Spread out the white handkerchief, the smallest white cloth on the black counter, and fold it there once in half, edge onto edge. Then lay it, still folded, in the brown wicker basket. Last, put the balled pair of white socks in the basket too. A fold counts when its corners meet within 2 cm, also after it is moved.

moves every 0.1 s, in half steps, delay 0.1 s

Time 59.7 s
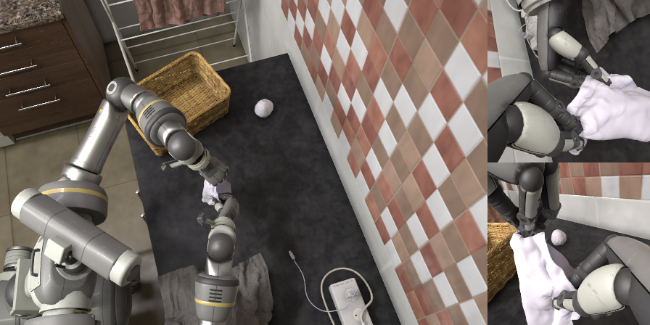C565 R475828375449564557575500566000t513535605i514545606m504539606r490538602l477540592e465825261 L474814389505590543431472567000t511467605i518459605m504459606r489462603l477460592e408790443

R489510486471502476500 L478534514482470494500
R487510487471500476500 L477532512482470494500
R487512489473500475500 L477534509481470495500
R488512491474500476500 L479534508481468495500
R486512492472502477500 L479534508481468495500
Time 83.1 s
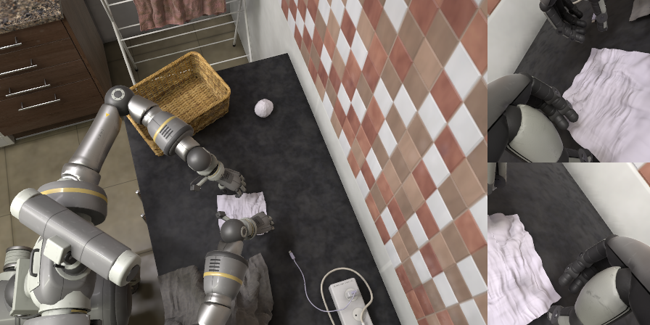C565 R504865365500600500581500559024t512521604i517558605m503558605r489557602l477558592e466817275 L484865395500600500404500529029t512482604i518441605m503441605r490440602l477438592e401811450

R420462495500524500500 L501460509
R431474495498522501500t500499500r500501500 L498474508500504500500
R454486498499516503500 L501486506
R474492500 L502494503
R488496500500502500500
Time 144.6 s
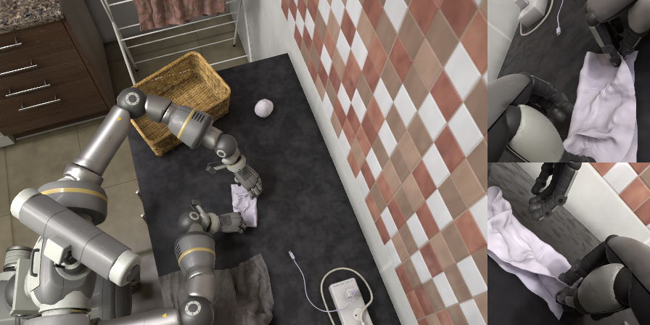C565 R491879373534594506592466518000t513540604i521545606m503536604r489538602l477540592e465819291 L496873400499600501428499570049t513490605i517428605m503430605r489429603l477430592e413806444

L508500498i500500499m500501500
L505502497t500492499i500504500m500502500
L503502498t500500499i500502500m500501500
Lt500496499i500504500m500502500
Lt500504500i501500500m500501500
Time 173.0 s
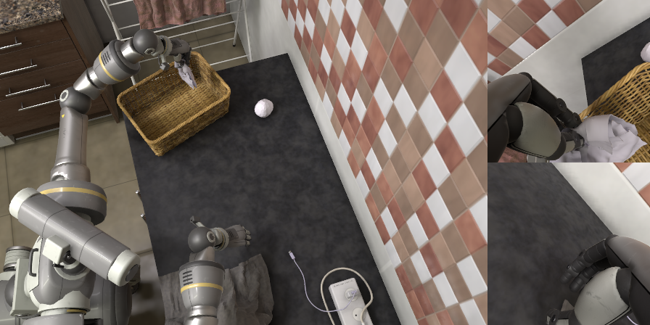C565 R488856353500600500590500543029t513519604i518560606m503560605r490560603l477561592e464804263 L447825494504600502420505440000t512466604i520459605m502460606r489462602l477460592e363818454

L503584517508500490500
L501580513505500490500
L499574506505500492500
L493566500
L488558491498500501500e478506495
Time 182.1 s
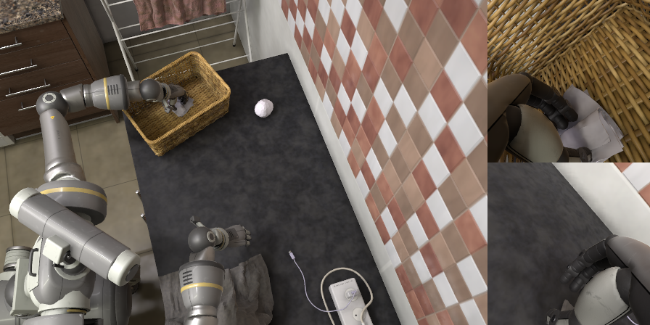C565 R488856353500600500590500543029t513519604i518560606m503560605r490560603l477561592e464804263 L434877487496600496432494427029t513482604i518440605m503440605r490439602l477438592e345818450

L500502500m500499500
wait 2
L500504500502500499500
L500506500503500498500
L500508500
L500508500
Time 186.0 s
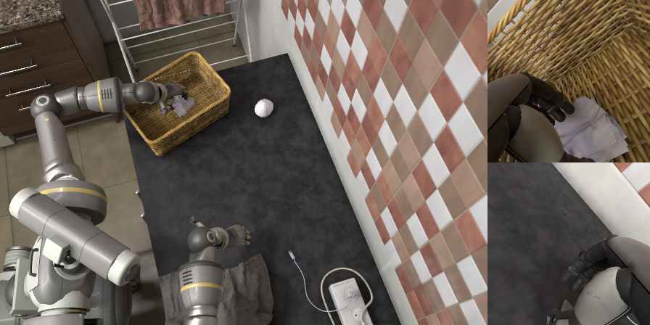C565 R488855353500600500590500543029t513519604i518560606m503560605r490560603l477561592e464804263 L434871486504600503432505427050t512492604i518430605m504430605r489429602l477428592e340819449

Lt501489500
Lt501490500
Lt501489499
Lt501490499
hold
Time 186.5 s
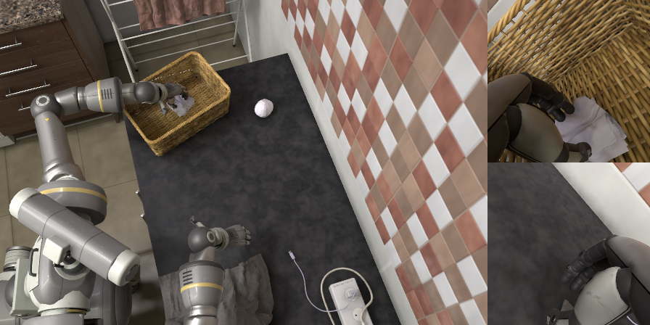C565 R488855353500600500590500543029t513519604i518560606m503560605r490560603l477561592e464804263 L434871486504600503431505427033t514476605i518430605m504430605r489429602l477428592e340819449

hold
Lt500498500
hold
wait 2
L499510498
L495520496t500501500
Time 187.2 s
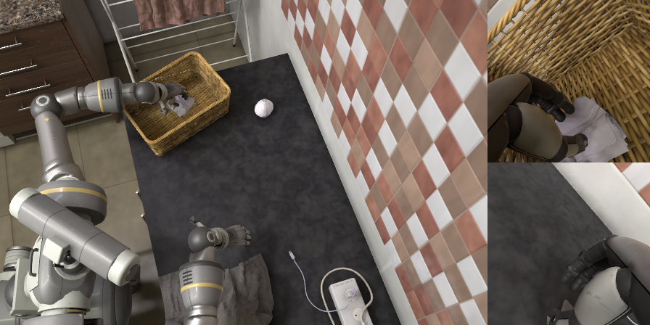C565 R488856353500600500590500543029t513519604i518560606m503560605r490560603l477561592e464804263 L434871486504600503431505427027t515469604i518430605m504430605r489429602l477428592e340819449

L493524497
L496522498
L500520500
L500516500
L500508500
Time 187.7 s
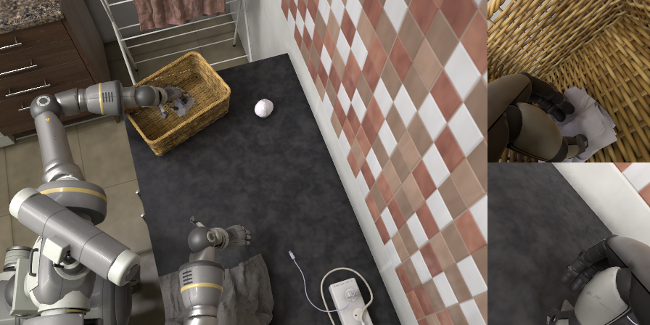C565 R488855353500600500590500543029t513519604i518560606m503560605r490560603l477561592e464804263 L434877485503600503431505427027t515470604i518430605m504430605r489429602l477428592e340820448

hold
Lt500500501
hold
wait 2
L499508503496500505500
L502508503492500510500
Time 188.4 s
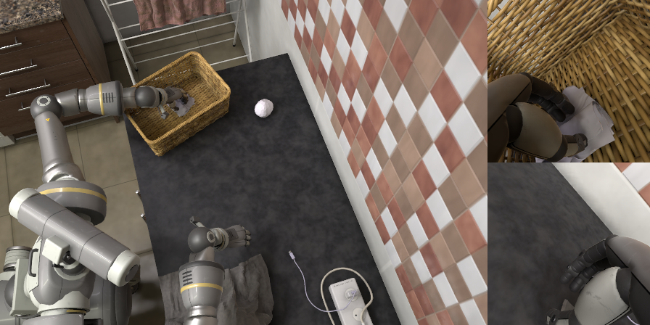C565 R488856353500600500590500543029t513519604i518560606m503560605r490560603l477561592e464804263 L434877485504600503431505427026t515468605i518430605m504430605r489429602l477428592e340820448

L502510503490500511500t500501500
L501510502489500509500
hold
L498510501498500504500
hold
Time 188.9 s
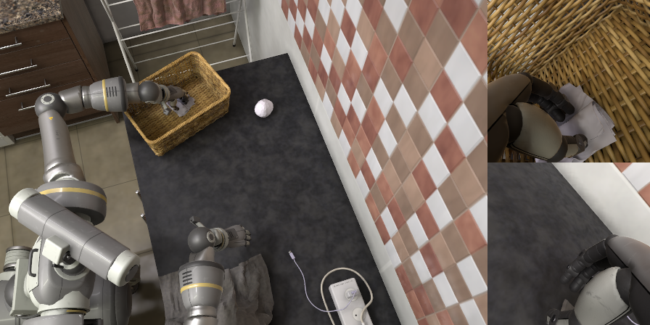C565 R488855353500600500590500543029t513519604i518560606m503560605r490560603l477561592e464804263 L434877485497600496431495427027t515469604i518430605m503430605r489429602l477428592e344819450

hold
Lt500507500
hold
Lt500507500
Lt499509500
hold
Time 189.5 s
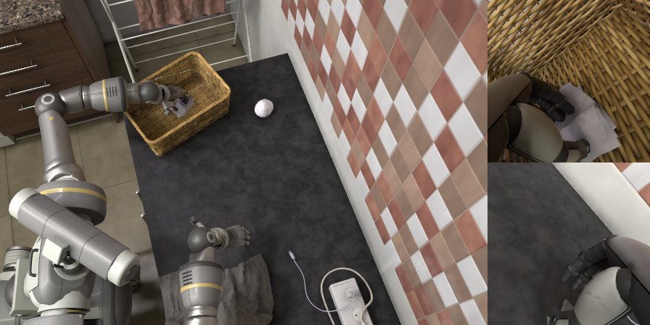C565 R488855352500600500590500543029t513519604i518560606m503560605r490560603l477561592e464804263 L434877485497600496431495428033t514475604i518430605m503430605r489429602l477428592e344819450

hold
hold
hold
hold
L497498499
L497486499498500501500
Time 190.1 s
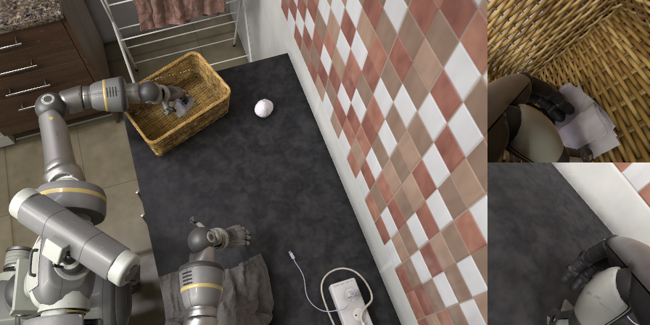C565 R488855353500600500590500543029t513519604i518560606m503560605r490560603l477561592e464804263 L434877485497600496431495428040t514482604i518430605m503430605r489429602l477428592e344819450

L500476500502500499500
L499474498504500495500
L499486498
L498496501502500499500
L501500502
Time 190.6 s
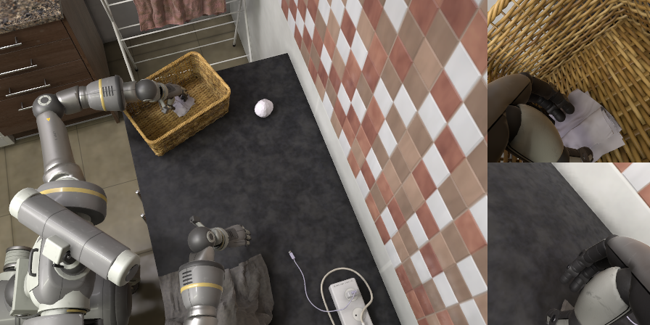C565 R488855353500600500590500543029t513519604i518560606m503560605r490560603l477561592e464804263 L434872485499600498431498427040t514482604i518430605m503430605r489429602l477428592e342820449

hold
R500500500 L500500500i500497500m500497500r500496500l501502501
Lt501491500i500494500m500492500r500492500l501498500
Ll501497499
Lt501491500i500496500m500494500r500495500l500494498
Lt501492500i500497500m500497500
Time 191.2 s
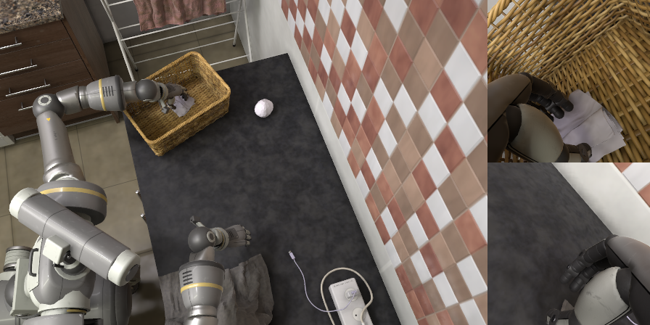C565 R488855353500600500590500543029t513519604i518560606m503560605r490560603l477561592e464804263 L434872485499600498431498427040t514476605i518425605m503423605r489422602l478426592e342820449

Ll499498500
Lt500497500i500498500r500499500l500499500
Li500498500l499499500
Ll499497499
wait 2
L500510500
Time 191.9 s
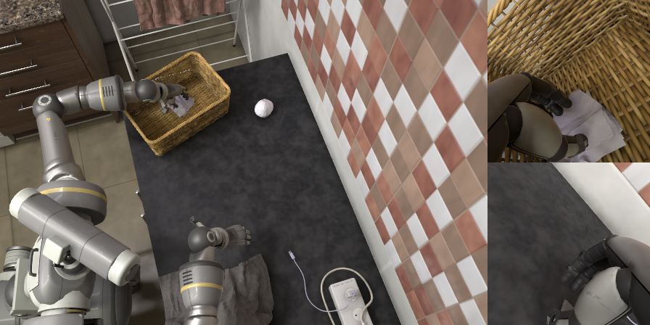C565 R488855353500600500590500543029t513519604i518560606m503560605r490560603l477561592e464804263 L434872485499600498431498427036t515469605i518420605m503420605r489420602l477420590e342820449

L498520501
L498522501
L500520500
L500518500
L500514500
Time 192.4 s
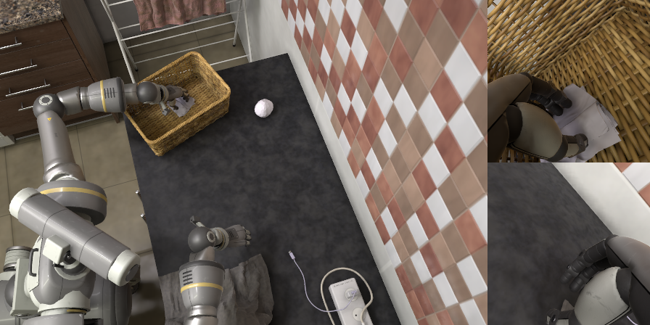C565 R488855353500600500590500543029t513519604i518560606m503560605r490560603l477561592e464804263 L433876485499600498431498427036t515469605i518420605m503420605r489420602l477419589e342820449

L500512500
hold
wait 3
Lt500507500
hold
Lt500508500
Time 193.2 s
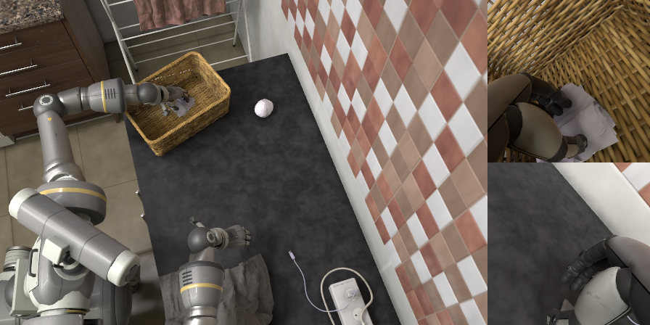C565 R488855352500600500590500543029t513519604i518560606m503560605r490560603l477561592e464804263 L434877485499600498431498427037t514469604i518420605m503420605r489420602l477419589e342820449

Lt500510501
Lt499511501
hold
hold
hold
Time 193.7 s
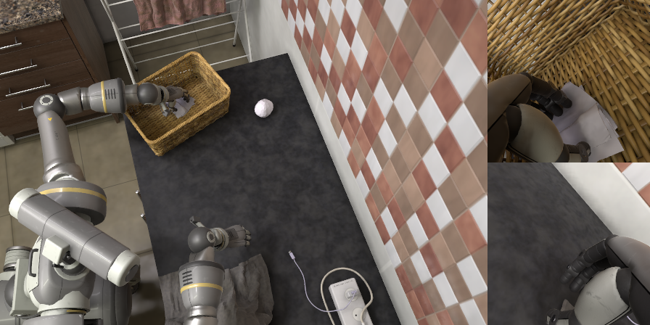C565 R488855353500600500590500543029t513519604i518560606m503560605r490560603l477561592e464804263 L434877485500600499431499427045t514478604i518420605m503421605r489420602l477419589e342820449

hold
L497510499500500500500
L497512499502500499500
hold
hold
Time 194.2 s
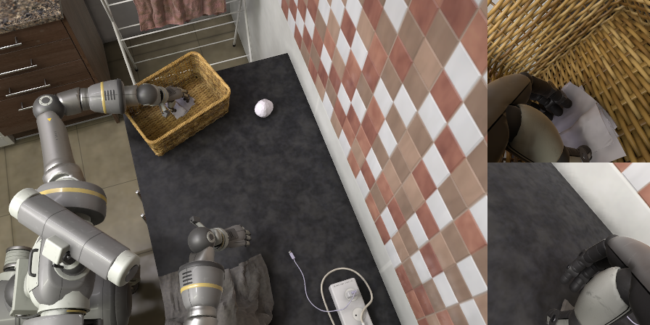C565 R488855352500600500590500543029t513519604i518560606m503560605r490560603l477561592e464804263 L434877485501600500431501427047t513480604i518420605m503421605r489420602l477419589e342820449

Lt499511501
Lt499514500
hold
Lt499511500
L497510499
hold
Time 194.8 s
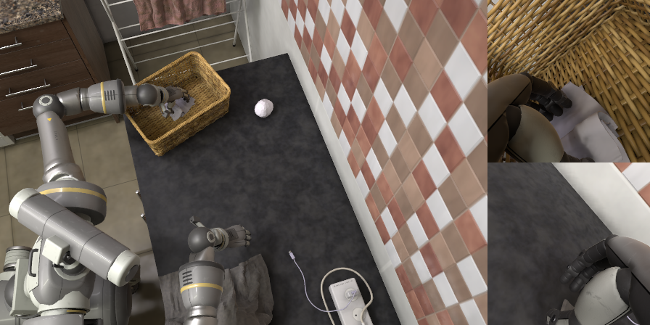C565 R488855352500600500590500543029t513519604i518560606m503560605r490560603l477561592e464804263 L434877485501600500431501427059t512493604i518420605m503421605r489420602l477419589e342820449

Lt500502501
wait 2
Lt500503500
Lt501505499
Lt501504499
L497512499500500500500t500502500
Lt500499501
hold
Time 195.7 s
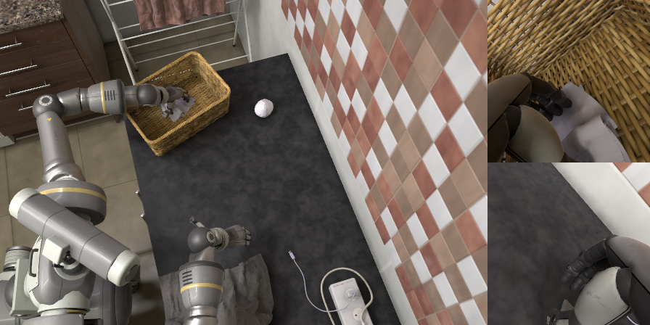C565 R488855353500600500590500543029t513519604i518560606m503560605r490560603l477561592e464804263 L434877485501600500431501427063t512496604i518420605m503421605r489420602l477419589e342820449

Lt499507500
Lt498506500
hold
Lt499505500
Lt499505500
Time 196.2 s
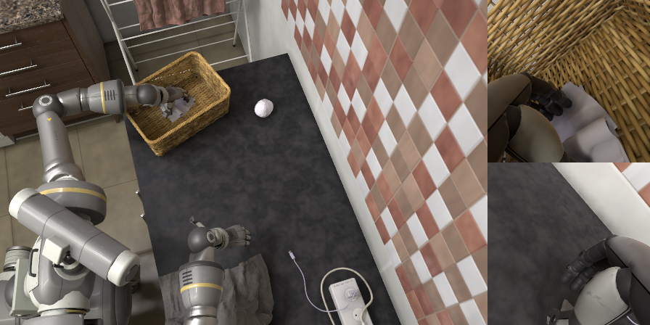C565 R488855352500600500590500543029t513519604i518560606m503560605r490560603l477561592e464804263 L434877485501600500431501427066t511499605i518420605m503421605r489420602l477419589e342820449

Lt499506500
Lt499507499
Lt500507498
hold
hold
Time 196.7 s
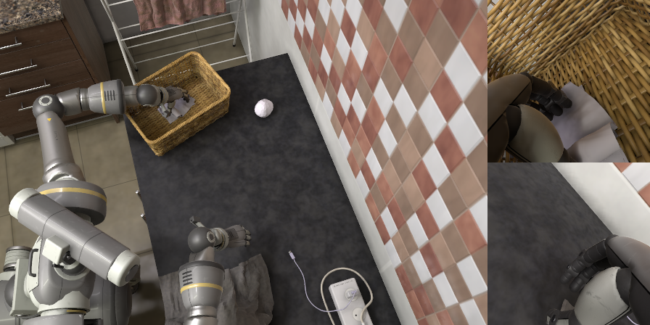C565 R488855352500600500590500543029t513519604i518560606m503560605r490560603l477561592e464804263 L434877485501600501431501427075t509508604i518420605m503421604r489420602l477419589e342820449

hold
L498502501
L498494501
L500480500
L499468498
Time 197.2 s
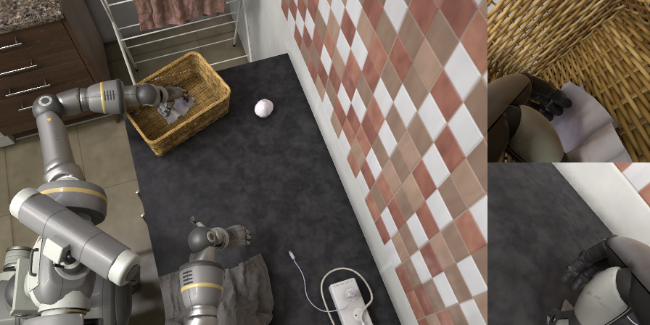C565 R488856353500600500590500543029t513519604i518560606m503560605r490560603l477561592e464804263 L433877485500600500431501427077t510510603i518420605m504420605r489420602l477419589e341820449

L499466498
L500474500
hold
L500496500
hold
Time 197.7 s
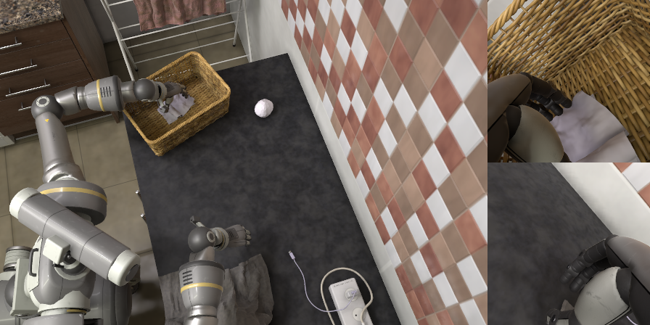C565 R488855353500600500590500543029t513519604i518560606m503560605r490560603l477561592e464803263 L433870485500600500431500427077t510510603i518420605m504420605r489420602l477419589e341821448

hold
R500500500 L500500500t501496501i500502500m500497500r500497500l500497499
Lt502487502i500505500m500492499r500492499l500496498
Lt503482503m500492499r499492498l499498499
Lt503482502i500505500m500492499r499492498l498498499
Lt503483501m500492499r499492498l498498499
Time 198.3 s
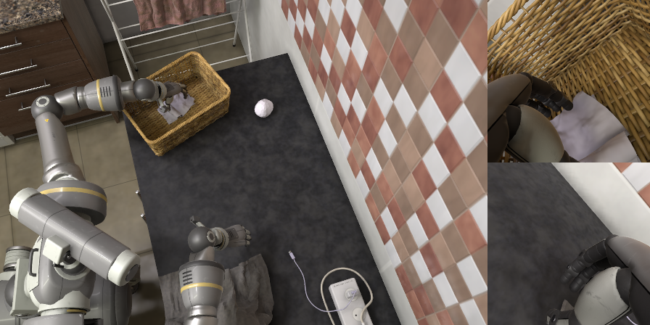C565 R488855353500600500590500543029t513519604i518560606m503560605r490560603l477561592e464803263 L433870485500600500431500427065t512497605i518425605m503413604r489412601l476417589e340821448

Lt502487500m500492498r499492498
Lt501491499m500492498r499492497
Lt501494499m500492498r499492497
Lm500492497r500493496l500497499
Lm500492497r500493496
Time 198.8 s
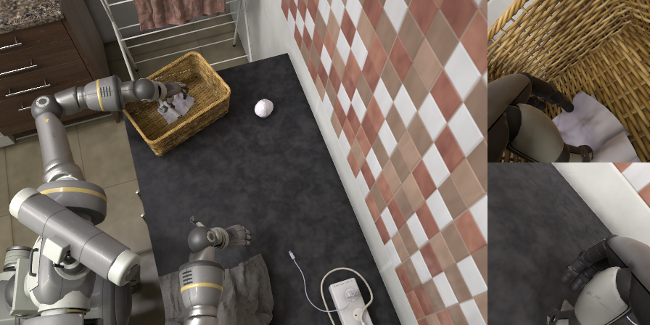C565 R488855353500600500590500543029t513519604i518560606m503560605r490560603l477561592e464803263 L433870485500600500431500427054t514480605i518427605m503400602r487400597l475416588e340821448

Lt500499500m500494498r500493496
Lm500496499r500496498l499497498
Li500506500m500497499r500497499l499497498
Li500507500m500497499r500498499l499496498
Li500507500m500497499r499498499l498495497
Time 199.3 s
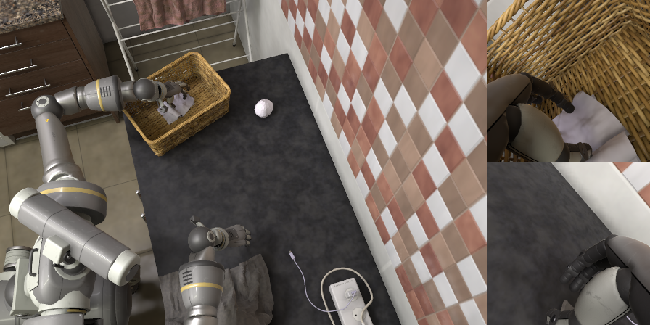C565 R488855353500600500590500543029t513519604i518560606m503560605r490560603l477561592e464803263 L433870485500600500431500427055t514478605i518430605m503392599r487392593l474412585e340821448

Li500506500r499497498
Lm500498499
Li500503500m500498499r500498499l499498498
Lr500498499
Lm500498500l500498498
hold
Lm500498500l500498498
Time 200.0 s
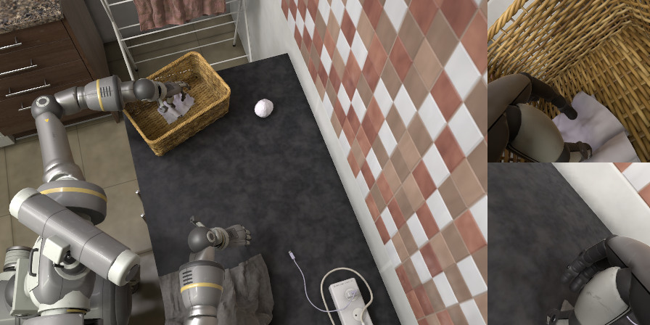C565 R488855353500600500590500543029t513519604i518560606m503560605r490560603l477561592e464803263 L433870485500600500431500427053t514478605i518438605m503388598r487388591l473408583e341821448

Lm500497499
hold
Lm500497498
L503500501
L512504500
L523510500
L532512502
L534512502
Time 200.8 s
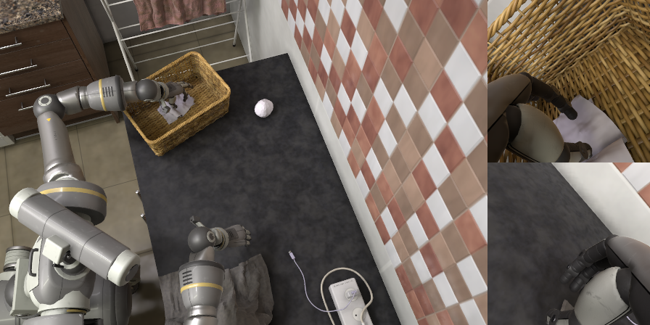C565 R488855353500600500590500543029t513519604i518560606m503560605r490560603l477561592e464803263 L436871485500600500431500427056t514478605i518438605m503383595r487387590l474408583e343820449

L533512501
L528510499
hold
L504502500
L500500500
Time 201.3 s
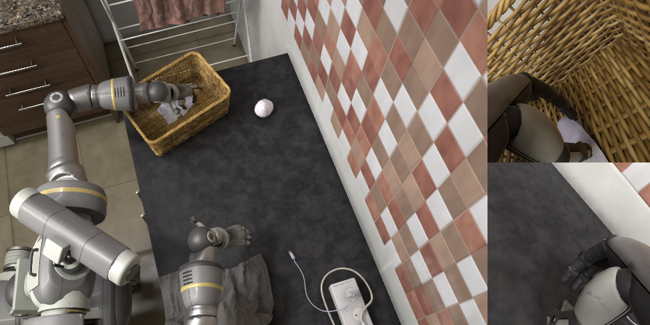C565 R488855353500600500590500543029t513519604i518560606m503560605r490560603l477561592e464803263 L443874485500600500431500427056t514478605i518438605m503383595r487387590l473408583e350820452

hold
hold
L497494507498502504500l499498498
L495490515494504506500
L497496518494504506500
L496506517496504505500
